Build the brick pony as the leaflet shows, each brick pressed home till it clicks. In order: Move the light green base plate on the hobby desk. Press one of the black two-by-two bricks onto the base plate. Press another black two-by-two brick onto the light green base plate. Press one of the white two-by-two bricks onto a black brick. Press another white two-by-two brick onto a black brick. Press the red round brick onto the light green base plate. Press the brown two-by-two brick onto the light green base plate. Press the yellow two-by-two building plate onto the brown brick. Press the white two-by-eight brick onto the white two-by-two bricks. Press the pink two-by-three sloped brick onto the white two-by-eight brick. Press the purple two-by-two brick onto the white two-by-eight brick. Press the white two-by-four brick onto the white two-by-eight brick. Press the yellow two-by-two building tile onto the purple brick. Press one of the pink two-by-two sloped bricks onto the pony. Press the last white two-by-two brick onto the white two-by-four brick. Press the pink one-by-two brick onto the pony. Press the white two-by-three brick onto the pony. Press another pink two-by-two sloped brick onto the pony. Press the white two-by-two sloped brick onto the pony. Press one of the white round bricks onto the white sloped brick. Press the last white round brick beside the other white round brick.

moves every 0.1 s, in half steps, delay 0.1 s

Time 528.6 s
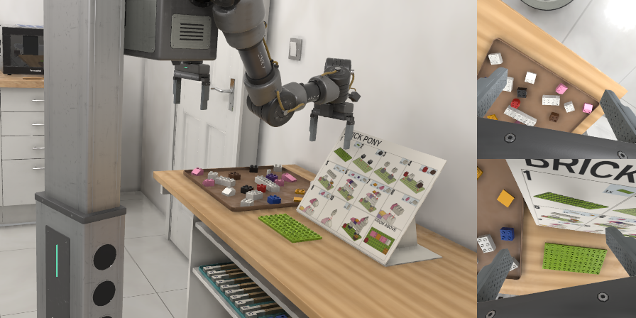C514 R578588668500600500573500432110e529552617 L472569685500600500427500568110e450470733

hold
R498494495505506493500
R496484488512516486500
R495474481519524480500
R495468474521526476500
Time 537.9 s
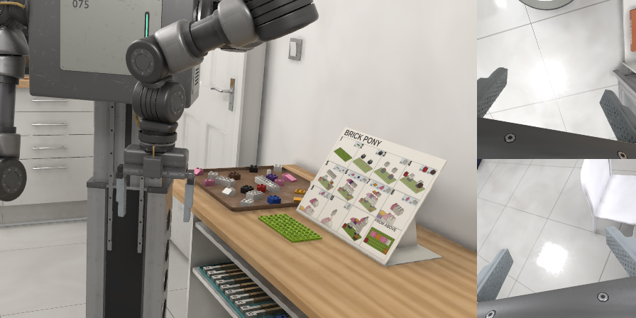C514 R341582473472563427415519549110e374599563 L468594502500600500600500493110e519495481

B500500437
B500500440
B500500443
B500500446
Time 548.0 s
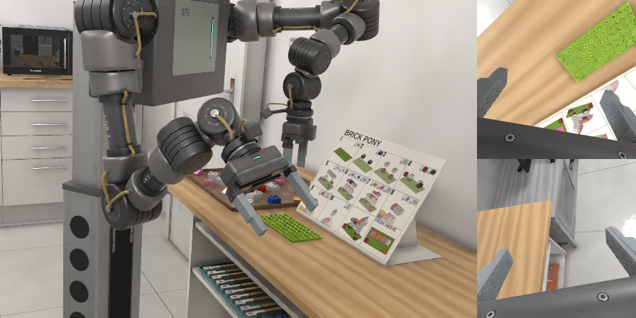C514 R534582481560563451427519435110e456599537 L546594610500600500538500592110e583495647

B500500561
B500500558
R498500499 B500500555
B500500551
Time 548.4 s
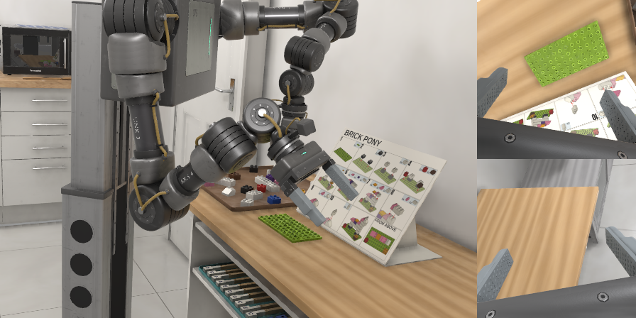C514 R557582499569563463441519422110e470599539 L544594629500600500520500598110e574495672

B500500547
B500500543
B500500538
R499500497 L501500498 B500500533
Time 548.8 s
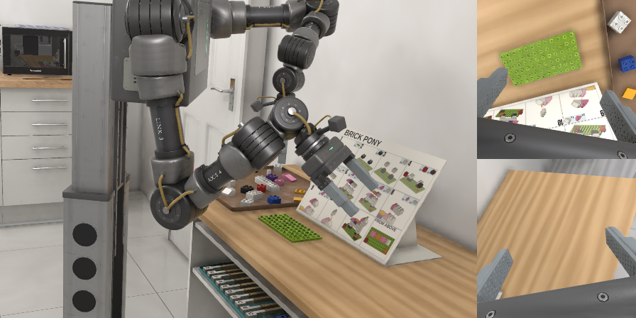C514 R572582517573563474453519414110e480599543 L540594643500600500505500600110e563495690

B500500529
B500500524
B500500519
B500500514
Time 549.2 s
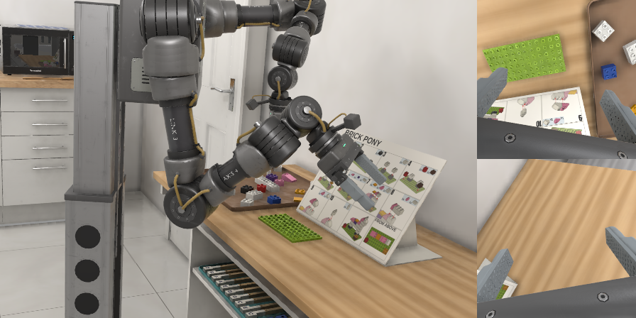C514 R580582528575563480461519410110e486599547 L537594651500600500496500600110e555495700

R499500497 L501498498 B500500510
hold
hold
hold
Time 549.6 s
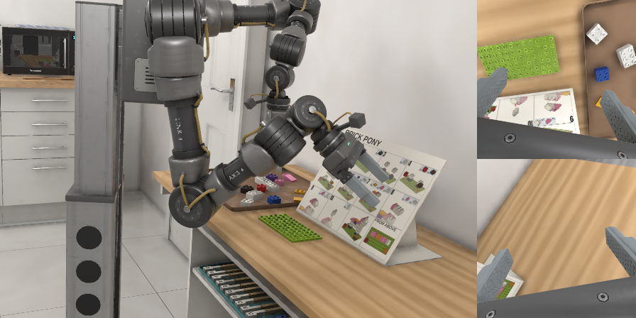C514 R583582532576563483464519409110e488599548 L536594653500600500493500600110e552495703

L490510483500484500500 B500500500
L479522468500464500500
L471534454500448500500
L472540447500440500500
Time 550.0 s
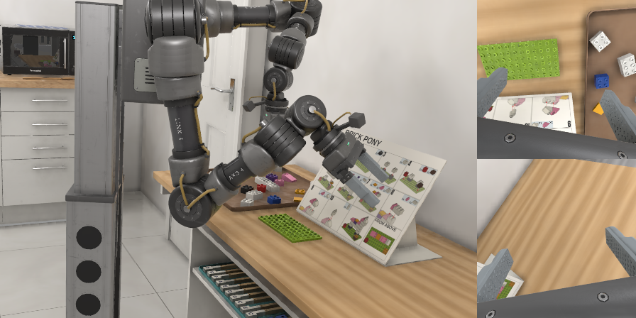C514 R583582532576563483464519409110e488599548 L534596650500600500481500598110e554497699

L476542449500436500500
L482542454500434500500
L490542461500432500500e506538453
L497544464500432500500
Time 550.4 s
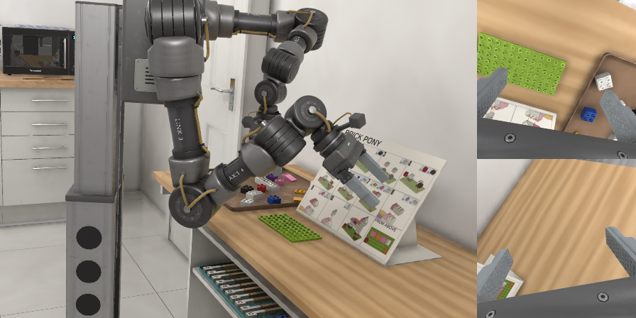C514 R583582532576563483464519409110e488599548 L529605640500600500441500581110e556507686

L506542470498434499500
L512542475498434499500
L523544481500432500500
L529544486500434500500
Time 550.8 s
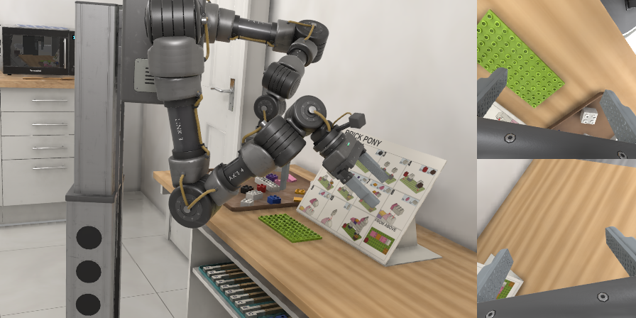C514 R583582532576563483464519409110e488599548 L530614633500600500410500544110e556515680

L538542492501434498500
L545542497501434498500
L551542502500434500500
L556540506498436499500
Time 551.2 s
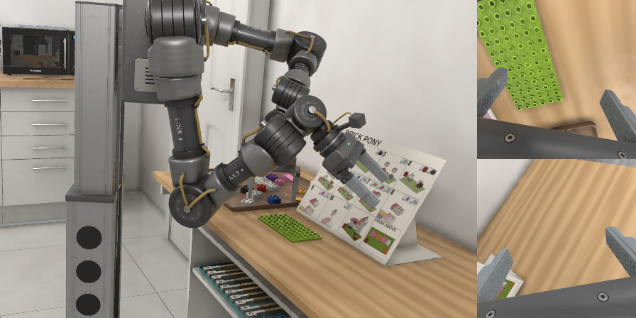C514 R583582532576563483464519409110e488599548 L537623631500600500400500497110e555523681

L555534509498444499500
L546528510500456500500
L527516507501476498500
hold
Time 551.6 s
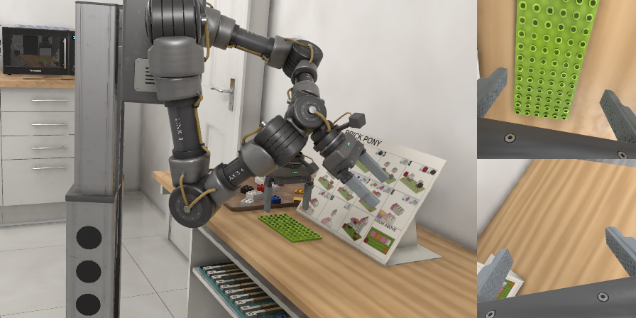C514 R583582532576563483464519409110e488599548 L548630633499600500409499458110e554529685

L501500498
hold
L500500500500500500500
L502514501
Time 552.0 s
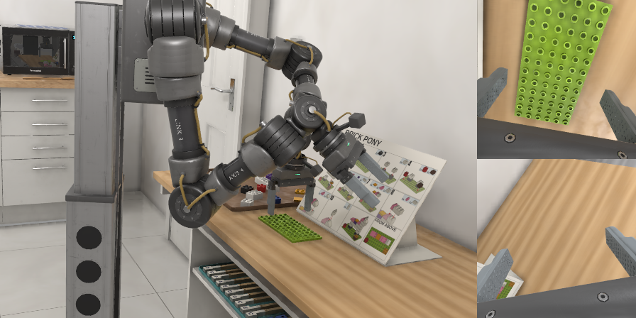C514 R583582532576563483464519409110e488599548 L549631633500600500411500455110e553530685

L506540500
L506556500500502500500e491532490
L502554501
L500538500
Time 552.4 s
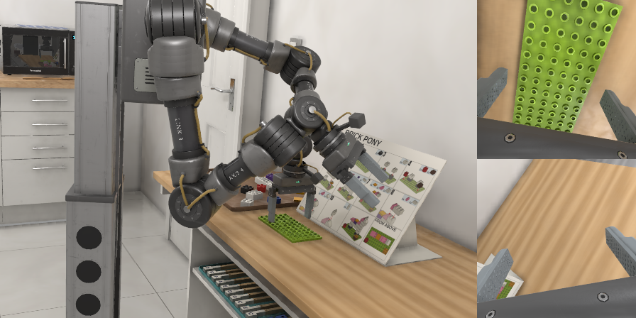C514 R583582532576563483464519409110e488599548 L550638633500600500411500455110e552534683

hold
L500504500
L500500500
L500500500500500500460
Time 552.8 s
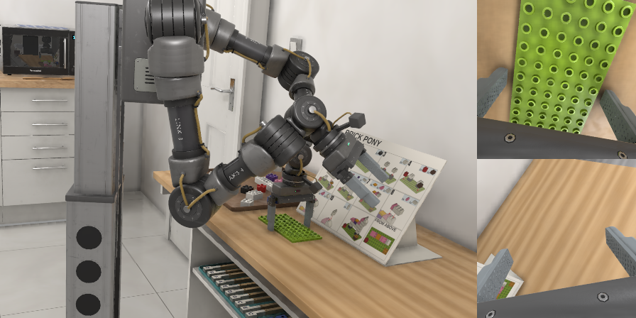C514 R583582532576563483464519409110e488599548 L550643633500600500410500455110e551537682

L500500500500500500460
L500500500500500500460
L500500500500500500460
L500500500500500500490
L500500500500500500490
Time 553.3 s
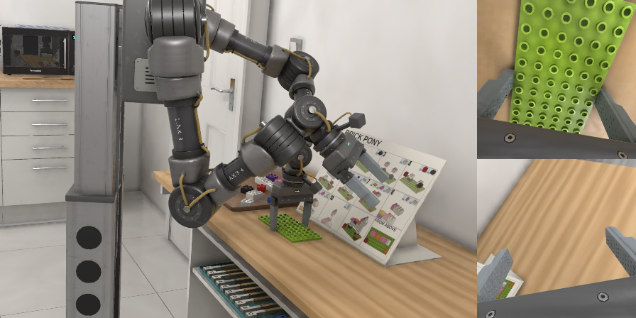C514 R583582532576563483464519409110e488599548 L550643633500600500411500455095e551537682

L500500500500500500490
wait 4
L498474499
L494452498
L477448486
L455462477
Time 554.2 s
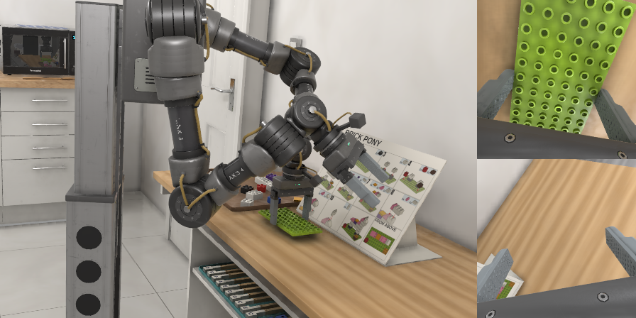C514 R583582532576563483464519409110e488599548 L549637633500600500411500455095e552534683

L452478491
L460490514
L477498519
L491500511
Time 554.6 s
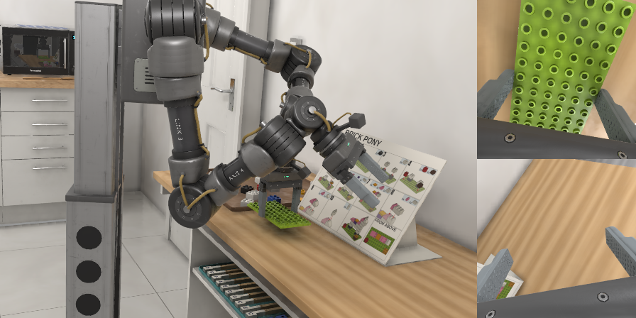C514 R583582532576563483464519409110e488599548 L541633632500600500410500455095e553533683

hold
hold
hold
L501524498
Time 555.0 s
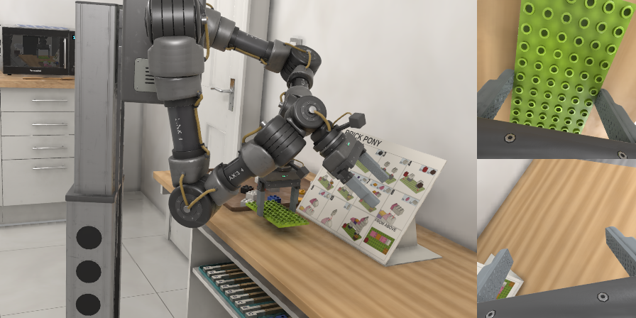C514 R583582532576563483464519409110e488599548 L540633633500600500411500455095e553533684

L502546501
L500550500
L500538500
L500522500
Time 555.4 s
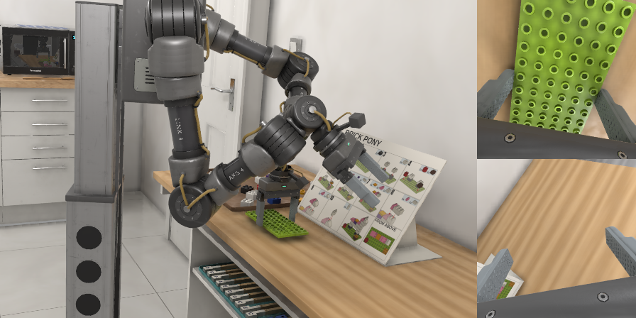C514 R583582532576563483464519409110e488599548 L540641633500600500411500455095e551538683

L500508500
hold
hold
L500498500500502500512
hold
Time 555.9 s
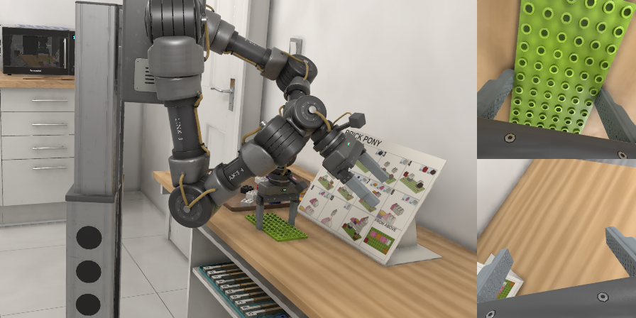C514 R583582532576563483464519409110e488599548 L540643633500600500410500455095e550540683

hold
hold
L500492500
L500478500
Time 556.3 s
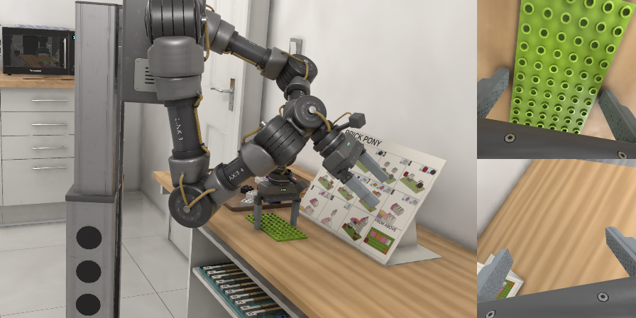C514 R583582532576563483464519409110e488599548 L540642633500600500410500456107e550540683

L500464500
L499456502500498500500
L494454519500496500484
L487458549500490500500e506464550
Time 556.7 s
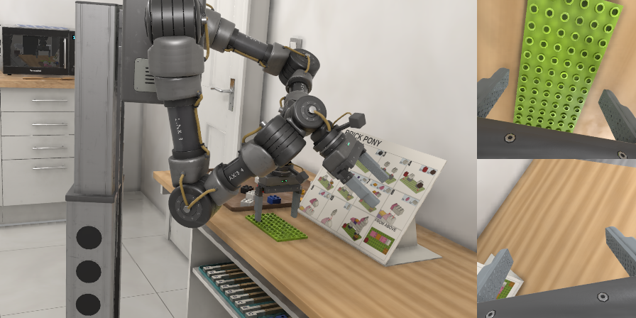C514 R583582532576563483464519409110e488599548 L540635633500600500410500456107e552535684

L479472578500486500466e496472572
L475484598500482500500
L472494605499480502479
L471498607499480502500
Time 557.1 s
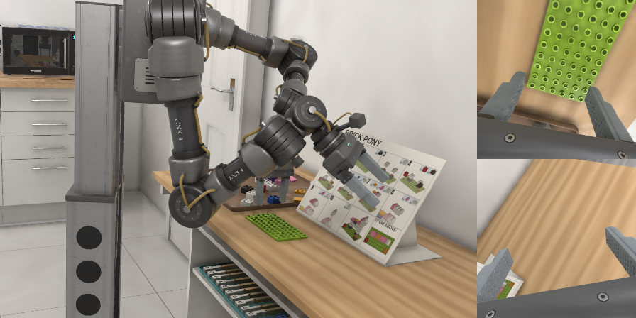C514 R583582532576563483464519409110e488599548 L536629649500600500416500446065e551530697

L469500606500480500488
L470502604500480500500
L472504605502480501496
L471504607502480501500e434486603
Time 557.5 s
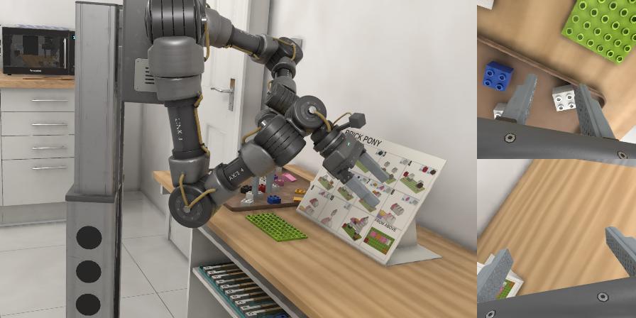C514 R583582532576563483464519409110e488599548 L530630671500600500425500434042e542529721

L472506605500480500500
L472508605500480500500e403496605
L472508599500480500500e399498595
L473506593500482500500e404494577
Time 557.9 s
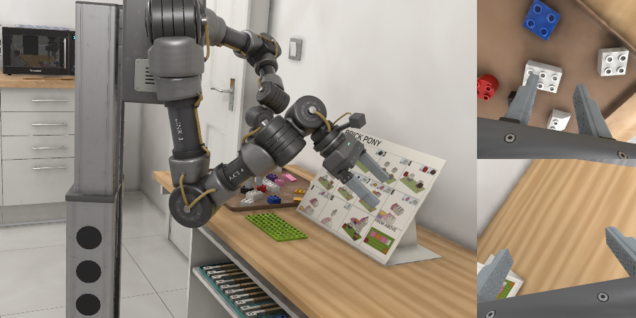C514 R583582532576563483464519409110e488599549 L525631693500600500435500424042e526527743

L480504576500486500500e425486556
L484504554500490500500e446490536
L492502531500494500500
hold
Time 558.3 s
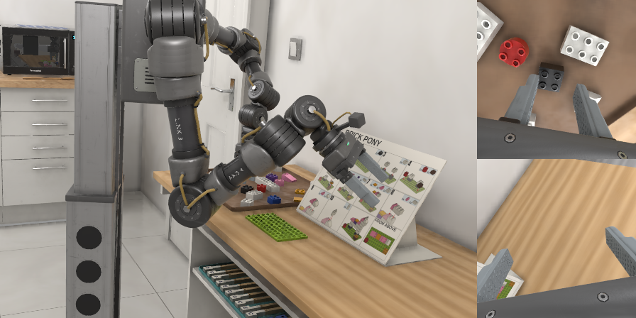C514 R582582532576563483464519409110e488599549 L521632707500600500442500419042e510525755

L501500503
hold
hold
L501518503502498501500
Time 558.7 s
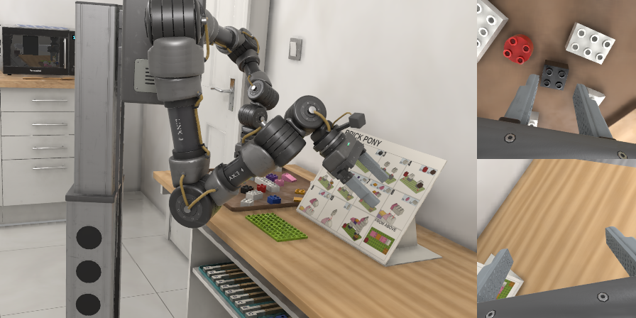C514 R583582532576563483464519409110e488599549 L521632708500600500443500418042e508525757

L502538505
L503542503
L502534501
L500518500
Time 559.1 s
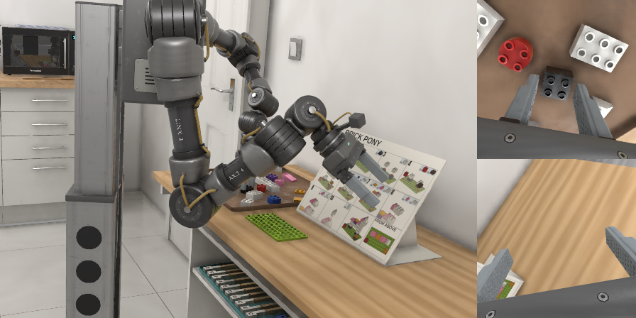C514 R583582532576563483464519409110e488599549 L522639709499600500443500418042e509528755

L500506500501498498500
hold
L500500500500500500460
L500500500500500500460
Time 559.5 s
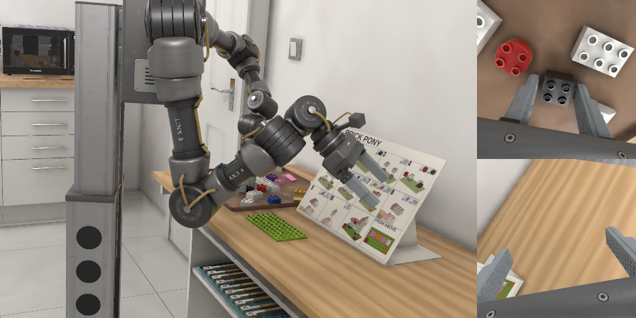C514 R583582532576563483464519409110e488599549 L522640709500600501444501417042e509530755

L500500500500500500460
L498500499500500500469
hold
hold
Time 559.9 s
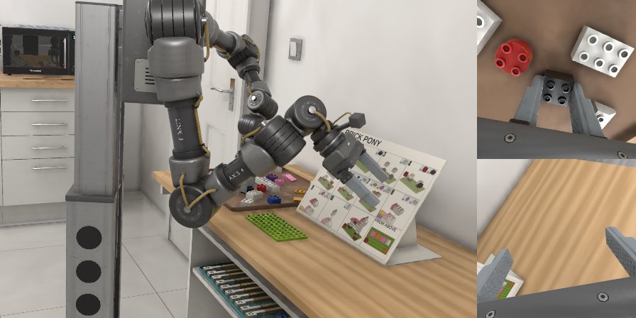C514 R583582532576563483464519409110e488599549 L522640709500600501444501417030e509530755

hold
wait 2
L500476500
L502452496
L507436483500504500500
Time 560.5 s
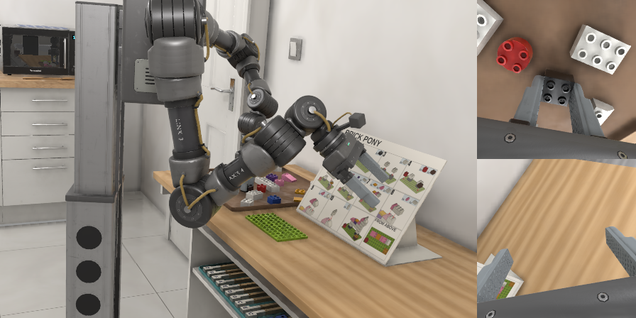C514 R583582532576563483464519409110e488599549 L521637709500600501444501417030e509529755

L510440465500508500500
L520460435500516500500e566488460
L526484411500522500500e593504432
L528498399501524503500
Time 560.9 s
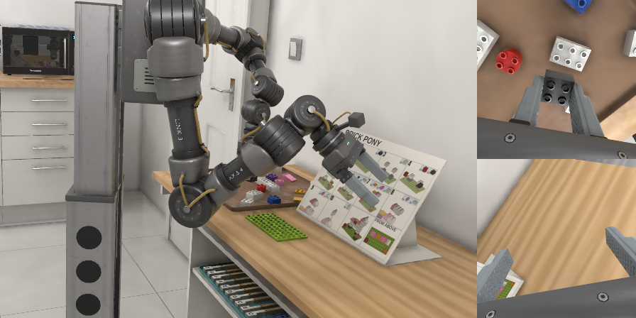C514 R582582532576562483464519409110e488599549 L524627699501600500437501422030e514524753

L529500397501522503500
L529500397500524500500
L527502397498524499500
L526502398500524500500
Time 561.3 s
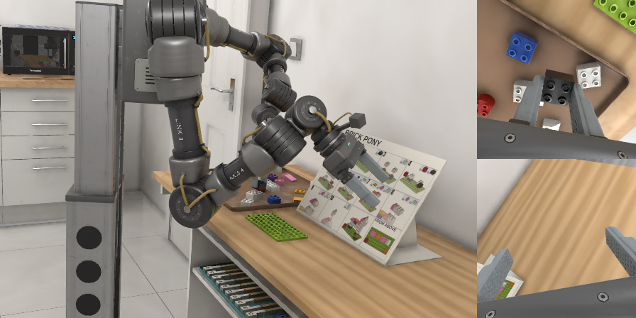C514 R583582532576563483464519409110e488599548 L530627678500600501425500434030e534528734

L526502398500522500500
L528502399500522500500e552506394
L527502403500522500500
L524504415498520499500
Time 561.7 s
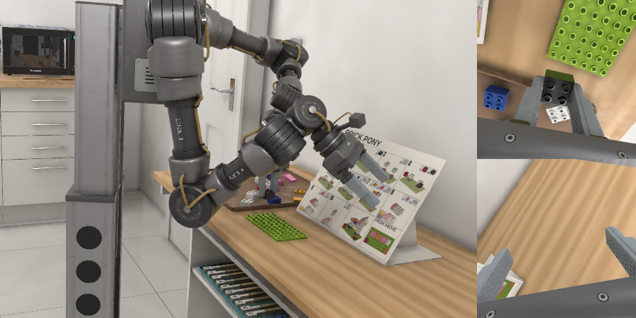C514 R583582532576563483464519409110e488599548 L535628658500600501415500447030e546530713

L519508432498516499500
L510514459498510499500
L504518484
L501518498
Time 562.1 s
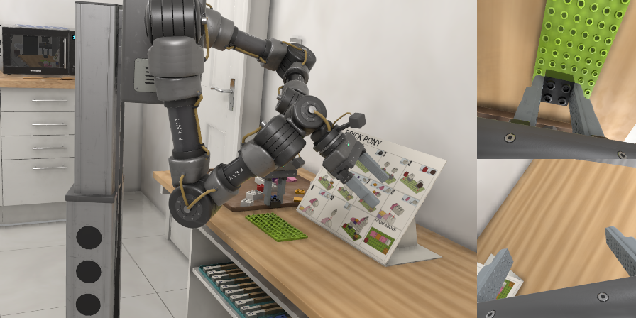C514 R583582532576563483464519409110e488599548 L538630645500600500410500455030e550532698

L500516500
hold
L500504500
hold
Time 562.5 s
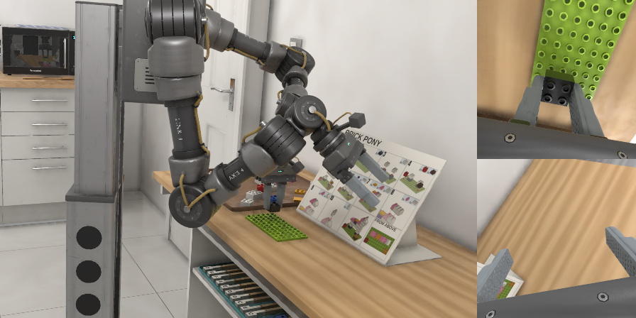C514 R583582532576563483464519409110e488599548 L538633645500600500410500455030e550535698

hold
hold
L499512502
L499524502500502500500
L500528500
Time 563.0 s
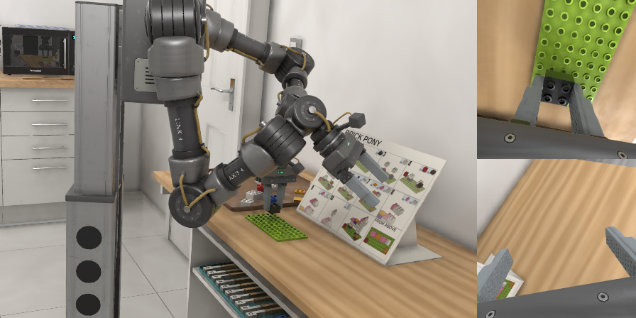C514 R583582532576563483464519409110e488599548 L539635646500600500410500455030e549535698

L500522500
L500516500
L500510500
L500510500
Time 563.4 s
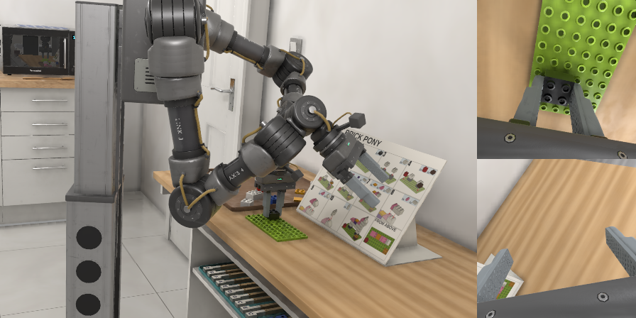C514 R583582532576563483464519409110e488599548 L539639645500600500410500456030e548539698

L500514500
L500518500
L500518500
hold
